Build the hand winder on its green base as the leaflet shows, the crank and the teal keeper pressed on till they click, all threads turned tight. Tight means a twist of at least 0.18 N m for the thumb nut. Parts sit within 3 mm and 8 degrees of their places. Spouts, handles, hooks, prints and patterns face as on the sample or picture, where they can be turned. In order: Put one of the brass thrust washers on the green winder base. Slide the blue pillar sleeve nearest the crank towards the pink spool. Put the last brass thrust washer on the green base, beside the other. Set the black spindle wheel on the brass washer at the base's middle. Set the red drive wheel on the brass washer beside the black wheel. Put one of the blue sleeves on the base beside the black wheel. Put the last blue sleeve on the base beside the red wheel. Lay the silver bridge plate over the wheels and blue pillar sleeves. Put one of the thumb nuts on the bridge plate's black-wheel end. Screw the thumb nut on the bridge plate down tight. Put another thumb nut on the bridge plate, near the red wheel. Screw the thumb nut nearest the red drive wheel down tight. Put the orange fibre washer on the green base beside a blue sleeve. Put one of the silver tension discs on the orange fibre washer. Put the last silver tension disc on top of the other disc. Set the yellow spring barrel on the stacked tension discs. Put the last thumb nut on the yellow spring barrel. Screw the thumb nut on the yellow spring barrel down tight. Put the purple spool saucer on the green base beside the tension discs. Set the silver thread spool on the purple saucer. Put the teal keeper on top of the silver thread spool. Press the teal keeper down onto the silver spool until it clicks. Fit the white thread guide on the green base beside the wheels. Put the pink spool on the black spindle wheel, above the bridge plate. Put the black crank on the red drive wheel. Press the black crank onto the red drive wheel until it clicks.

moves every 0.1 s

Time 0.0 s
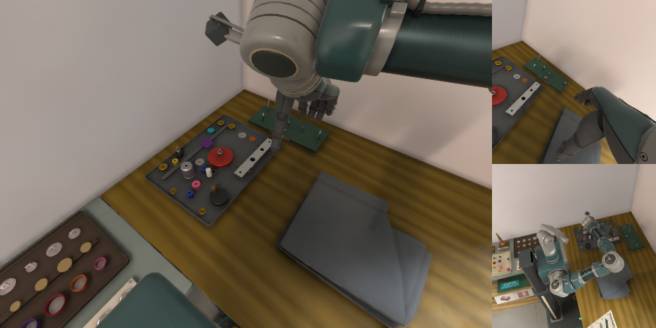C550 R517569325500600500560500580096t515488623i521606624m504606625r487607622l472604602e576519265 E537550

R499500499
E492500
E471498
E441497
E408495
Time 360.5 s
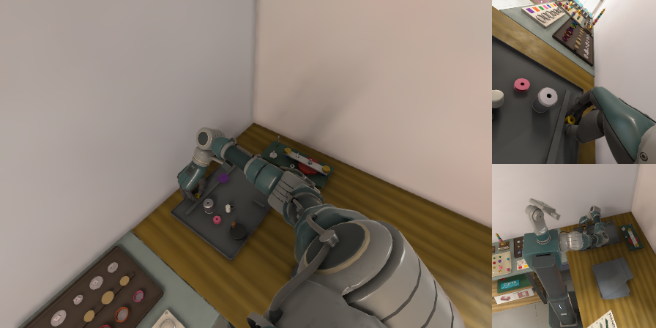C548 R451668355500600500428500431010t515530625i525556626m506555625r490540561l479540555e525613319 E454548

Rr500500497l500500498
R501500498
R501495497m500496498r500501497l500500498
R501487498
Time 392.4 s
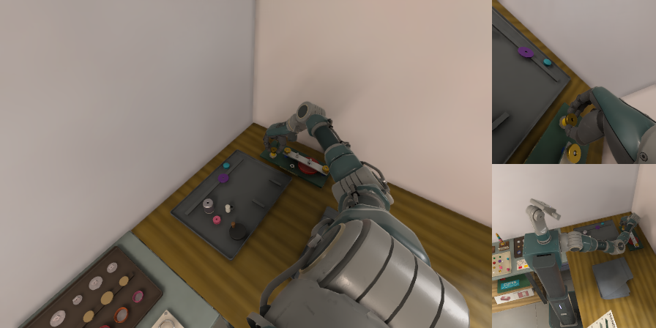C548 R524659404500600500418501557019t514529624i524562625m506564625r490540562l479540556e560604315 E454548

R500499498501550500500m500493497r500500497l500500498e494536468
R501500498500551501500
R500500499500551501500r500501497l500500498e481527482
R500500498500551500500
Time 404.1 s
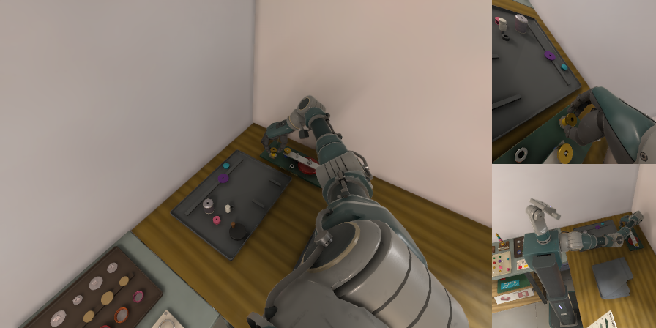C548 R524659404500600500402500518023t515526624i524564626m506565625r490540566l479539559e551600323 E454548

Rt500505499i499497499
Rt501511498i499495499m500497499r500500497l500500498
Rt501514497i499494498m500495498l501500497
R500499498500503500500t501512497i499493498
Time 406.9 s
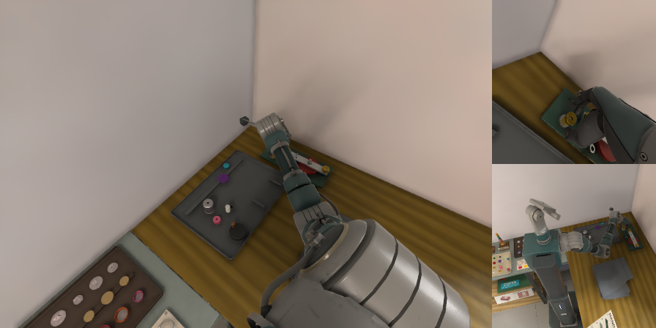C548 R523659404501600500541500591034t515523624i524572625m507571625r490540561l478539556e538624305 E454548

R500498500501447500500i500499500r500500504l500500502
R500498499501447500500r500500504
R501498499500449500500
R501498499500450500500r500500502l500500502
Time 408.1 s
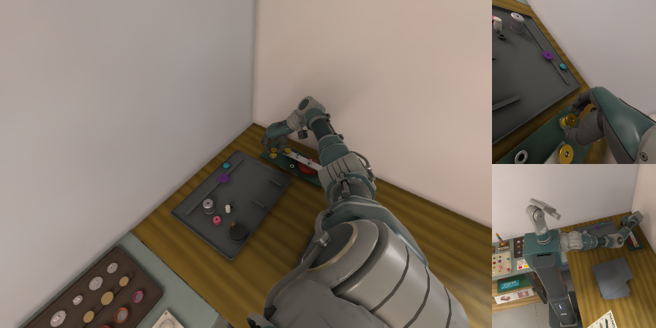C548 R524659404500600500402500520024t515527624i524566625m507565625r490540566l479539560e552600322 E454548

Ri500496500m500495500
Ri500496500m500501500
Ri500496500
Ri500498500
Rt500504499m500496499l500500499
Rt501509498i499497498m499493498r500500497l500500498
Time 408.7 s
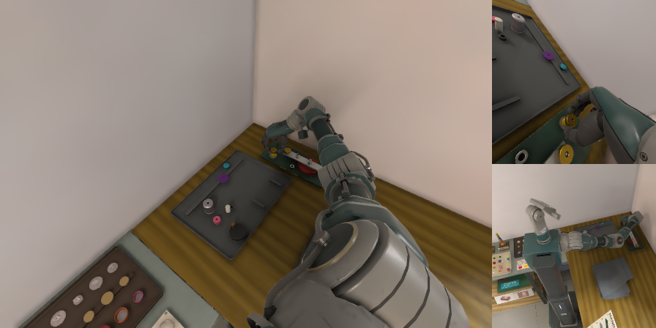C548 R524659404500600500402500520024t515524624i524562626m507565625r491540566l479539560e552600322 E454548

R501500498500507500500t501513498i499495498m499492498l500500497
R501500498500525500500i499495498
R500499498500541500500i499495499m500494498r500500497l501500497e524524468
R500499498500548500500i499494499e514530466
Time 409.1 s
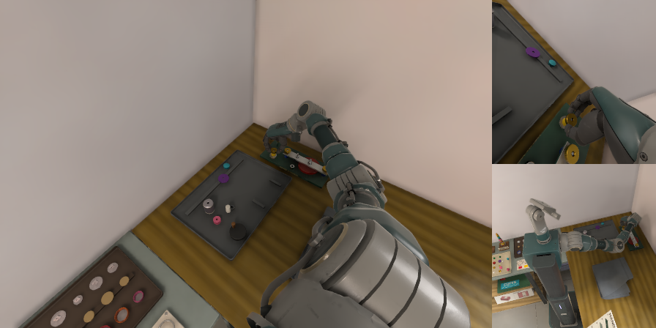C548 R524660404500600500409500542019t515528624i524562625m506563625r491540563l479539557e559606314 E454548

R500500498500550501500m500493497r499500497l501501498e502531470
R500500498500551501500t501508498i499493498r499500497l500500498
R500500498500551501500e485524482
R500500498500552500500r500501497l500500498
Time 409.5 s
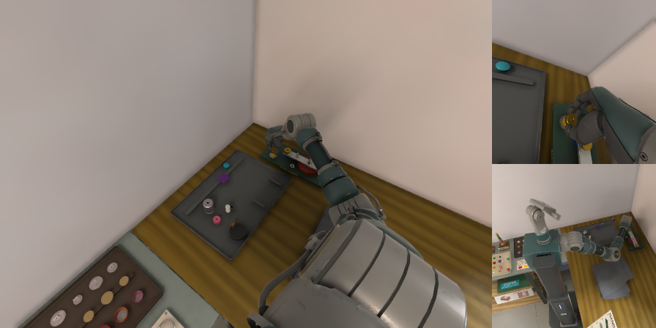C548 R524659404499600500467500594019t515529624i524562625m506564625r490540559l479540554e557617304 E454548

R500500498500553500500
R500500498500554500500
R500500498499554500500r500501499l500501499
R500499498499554500500
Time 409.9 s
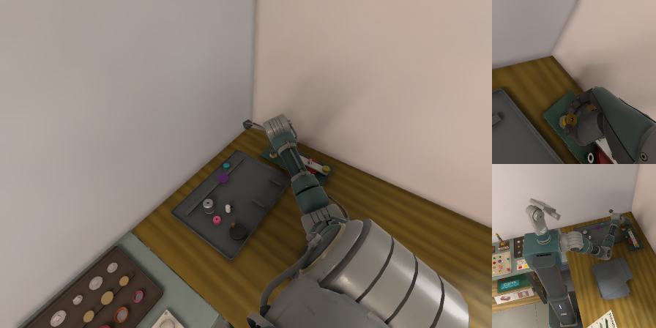C548 R524659405499600500541500591019t515529624i524562625m506563625r490541557l479540552e541624304 E454548

R500499498499554500500
R499499497499554500500i498494498r500501499l500501499
R499499497499551499500t500507498i499495498m500495498
R499499497499535499500t500503499i500498499m500498499
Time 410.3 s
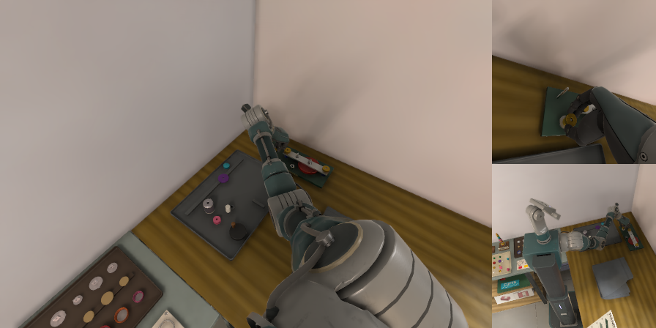C548 R524659405499600500593500538019t516528624i524562625m506563625r490542556l478542551e521619313 E454548

R499499497500516499500t500499500i500501500m500501500r500499501l500499501
R499498497500503500500i500502500m500501500
R499498497500496500500t500498500i500502500m500502500
R500498498500479500500t500497500i500502500m500502500
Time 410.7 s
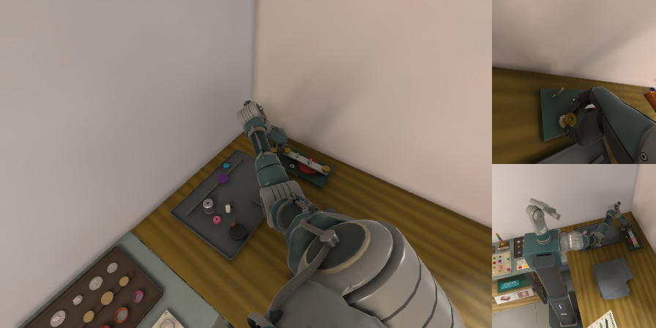C548 R524659404500600500596500527023t516527624i525565625m506565625r490541557l478541552e518617315 E454548

R500498499500461500500t500495500i500505500m500506500r500500501
R500498499500451500500t500497500i499507500m500506500r500499503l500500503e543519476
R500498499501448499500r500499506l501499503
R500499498501447499500i499502500
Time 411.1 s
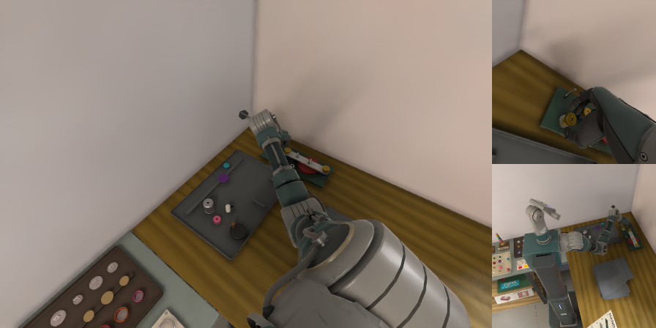C548 R524658405500600500562500579033t515523624i524572625m506571625r490540560l478540554e533624306 E454548

R500499498501448500500r500499503l501498503
R500499499500448500500r500500502l501499503
R500498499500448500500r500500502
R501498499501448501500l500500502
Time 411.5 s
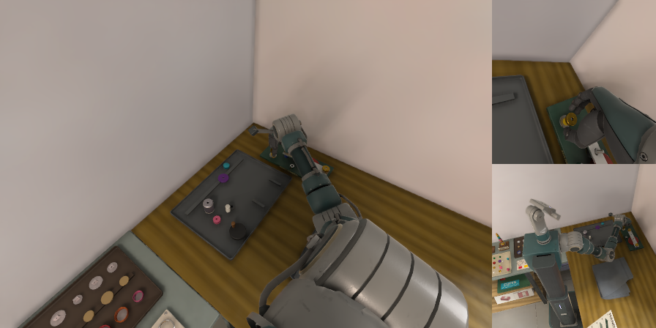C548 R523659404501600499501501600034t515523624i524571625m506572625r491539564l479539557e552621303 E454548

R501499499501448501500t500501501i500498500m500498500r500501502l500500502
R501499499500448500500t500502500i500499500
R501498499500448500500t500506499i500497499m500496499r500501499l500501499
R501497500500449501500t500503500i500497500m500496500r499500500l500501500
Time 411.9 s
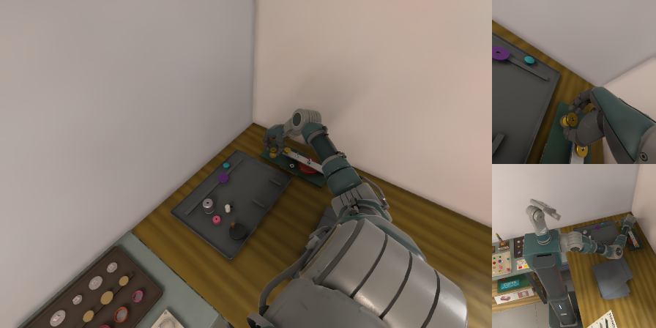C548 R524659404502600500425501567030t515525624i524570625m506570625r491541566l479539559e559610310 E454548

R501497499500451501500t500502500i500499500m500499500
R500498498501466501500t499498501m500500501l500500501
R500499498501484501500t500503500i500496500m500495500
R501501497500495500500t500499500m500495500
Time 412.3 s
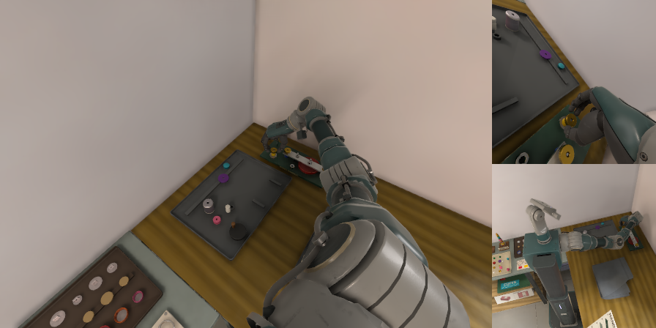C548 R524659404500600500403500523027t515526624i524568625m506567626r490540566l479539559e553602320 E454548

Rm500494500
R500499498i500496500m500499500
Ri500496500
Ri500495500m500500499
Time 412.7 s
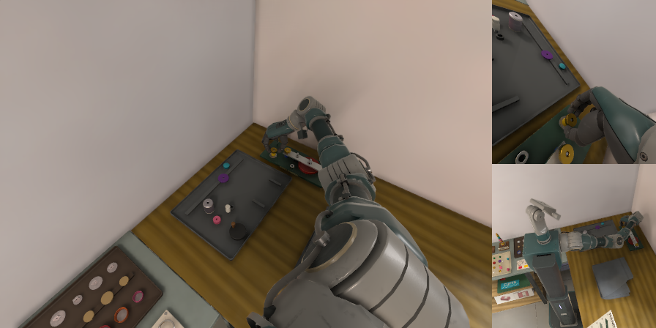C548 R524659404500600500402500522023t515525624i524563626m506565626r490540566l478539559e552601321 E454548

Rt500503500i500499500m500496499
Rt500508498i499497498m500494498r500500498l501500498
R500499498500505500500t501513497i499495498m500492497r500500497
R500499498500522500500l501500497
R500499498500540500500r500500497e520524469
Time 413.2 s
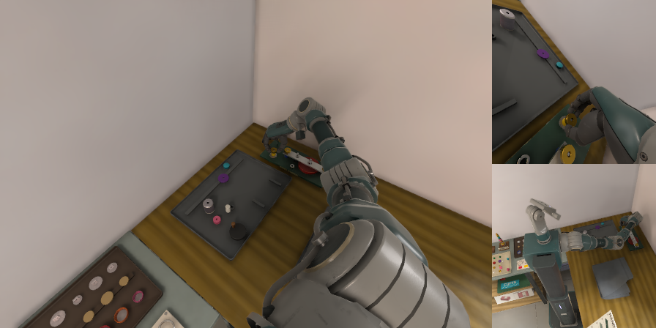C548 R524659404500600500404500528020t515528624i524562625m506563625r490540564l479539558e555604318 E454548

R501499497500548500500m500493498r500500497l501500498
R501499498500550501500i499494498l500500498
R500499498500551501500m499491497r500500497l500500498e500522477
R500499498500551501500
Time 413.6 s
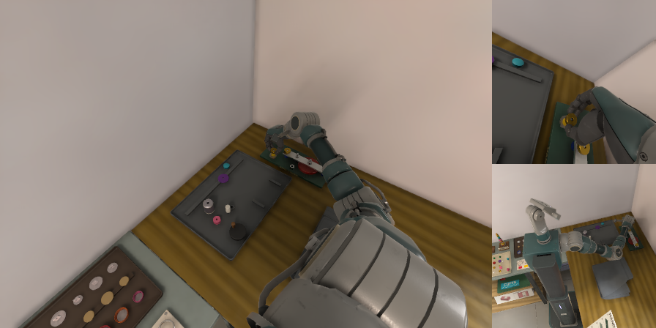C548 R524660404500600500451500587019t515529624i524563625m507564626r490540561l479539555e560614305 E454548

R500499498500552500500r500501497l500501498
R500499499500553500500
R500499498500553500500
R500499498499554500500m500492497r500501498l500501498
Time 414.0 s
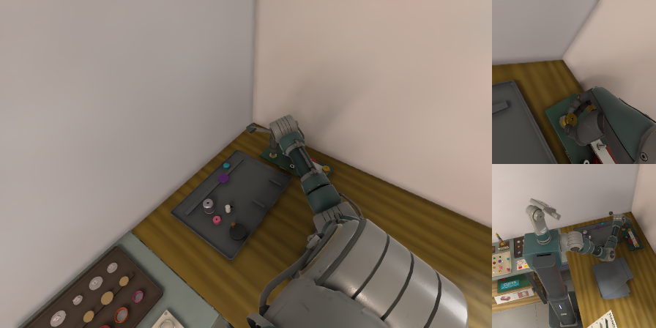C548 R524659404499600501523500597019t516529624i524563625m506563626r490541558l478540553e548622303 E454548

R500499498499554500500
R499499498499554499500
R499499498499553499500
R499499498499552500500t500509498i499495499m500494498r500501499
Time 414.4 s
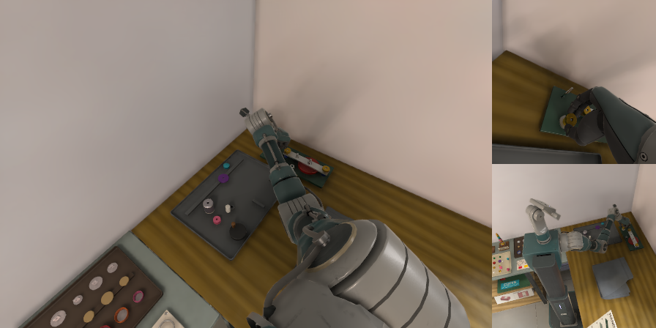C548 R524659405500600501584500554019t516528624i524562625m506562625r490541556l478541551e527621311 E454548

R499498497499537500500t500504499i499498499m500497499r500501500
R499498497499518500500t501500500i500501500m500501500r500500501
R499498497499504500500t500499500i500501500m500501500r500499500
R500498498500498500500t500498500i500502500m500502500
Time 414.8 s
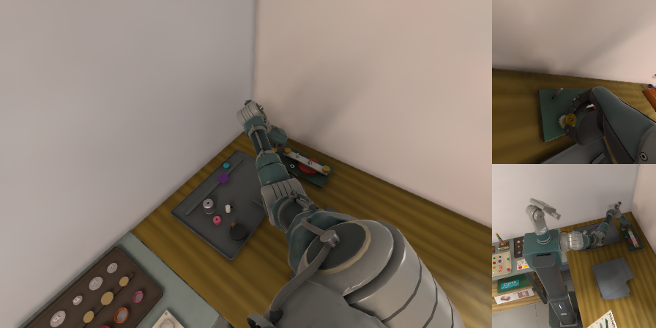C548 R524659404500600500598500522022t516527624i524564625m506564626r490542557l478541551e518615316 E454548

R500498498500481500500t500498500i500502500m500502500
R500498499500462500500t500495500i500505500m500505500r500500501l500500501
R500498498500451499500t499496500i500506500m500507499r500499504l500499503e543520475
R500498499501448499500i499505500r500499503
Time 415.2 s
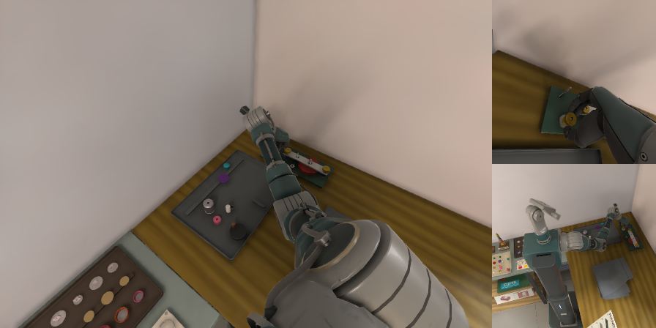C548 R524659404500600500584500555029t516524624i524568625m506568626r490541557l478541551e529622309 E454548

R500499499501447500500m500503500r500499506l501498506
R500499499501448500500l501500504
R500498499501448500500m500499500
R500498499501448500500i500499500r500500502l500500502
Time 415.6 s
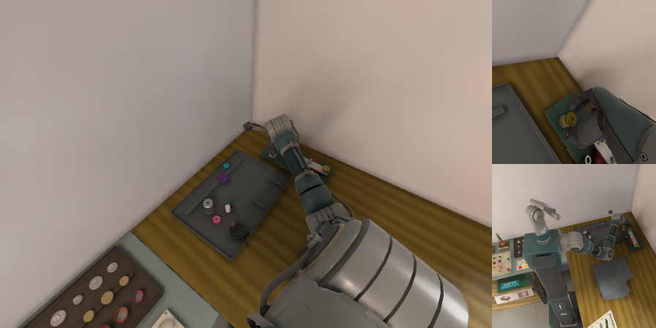C548 R524659404501600500524500597035t515522624i523572625m506572626r490540563l479540557e548622303 E454548

R501498499500448500500r500500502
R501499499500448501500t500501500m500499500r500500503l500499502
R501498499500449501500t500502500i500499500r500500502
R501498499501450501500t500499500
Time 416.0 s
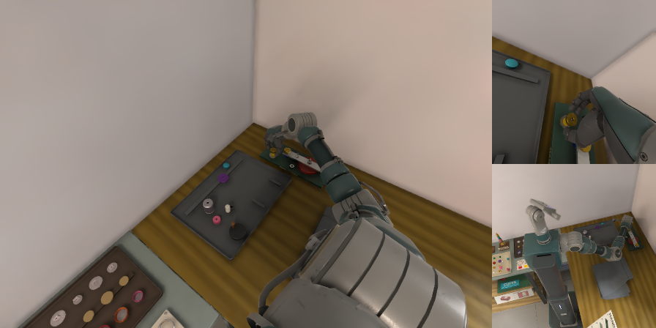C548 R524659404501600499443501582033t515523624i523571625m506571625r490540566l478539559e561612307 E454548

R501497499501450501500t500503500i500496500m500496500
R501498499500450500500t500501500i500499500m500499500
R500498499500463500500t500506499i500498499m500498499r500501498l501500499
R500499499501481501500t500501500i500497500m500497500r500501500l501500500
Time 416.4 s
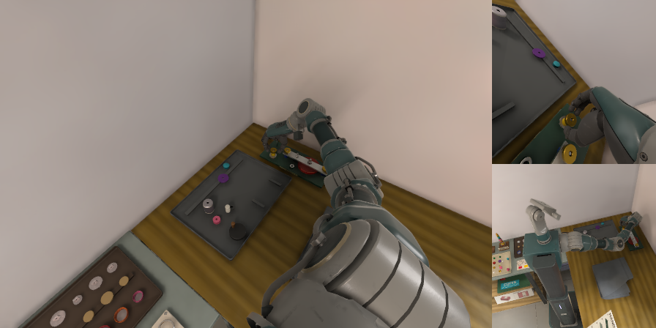C548 R524659404500600500405500530029t515525624i523569625m506569625r490540566l479539559e555602319 E454548

Rt500503500i500496500m500496500
R501499497500498500500t499498501r500500501l500500501
Ri500496500m500496500
Ri500496500m501500500
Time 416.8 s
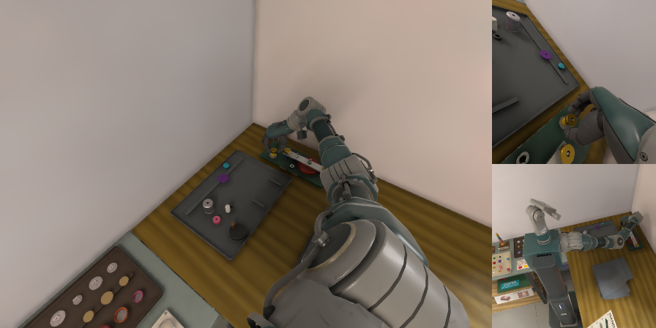C548 R524659404500600500403500524025t515525624i523564625m506565625r490541566l479539560e553601321 E454548

Rt500498500i500496500
Rt500503500i500499500m500499500
Rt501508498i500498499m500496499r500500499l500500499
R501500498t501513497i499496498m499494498r500500497l500500497
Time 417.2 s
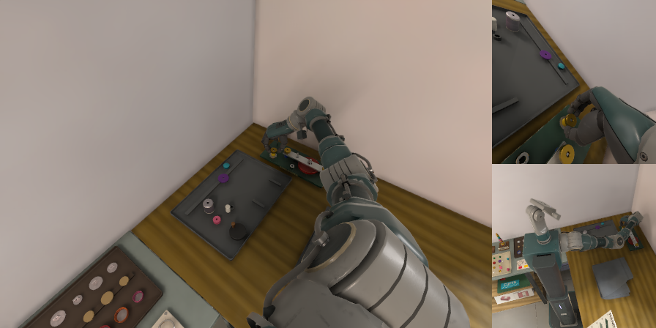C548 R524659404500600500403500524022t515526624i524563625m506565625r490540566l479539560e553601321 E454548

Rt501512497i499495498m500494498l501500497
Rt500509498r500500497
R501499498i499494499m500494498r500500497l501501497
hold
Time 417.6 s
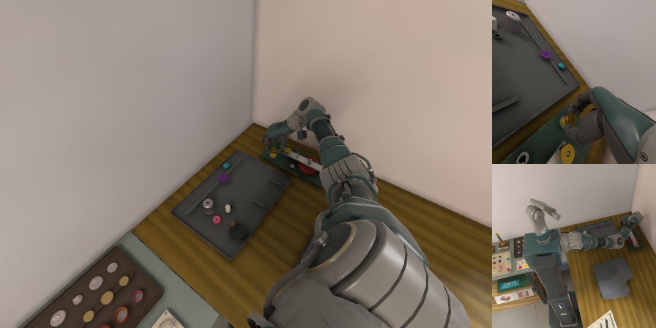C548 R524659404500600500403500524020t515529624i524563625m506564625r490540562l479539556e553601321 E454548

R501499498500506500500t501510498m500493498r500500497
R501500498500525500500i499494498r500500497l500500498
R501500498500542500500l500500498e523523468
R500500497500549500500r499501497l500500498e513529466
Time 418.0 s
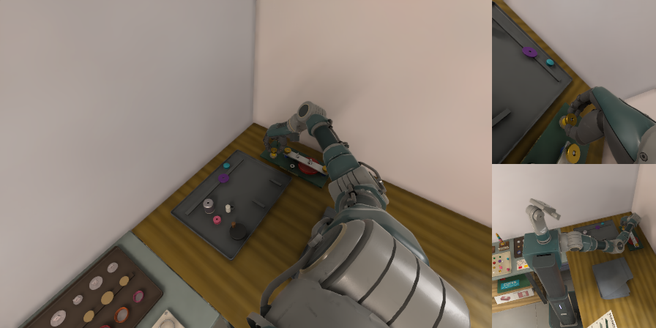C548 R524659404500600500411500546020t515529624i524563625m507564625r491540559l479540554e560606314 E454548

R500500498500550500500e499530470
R500500498500551501500
R500500498500551501500i499493498r500501499l500501499
R501500498500552500500e470524490
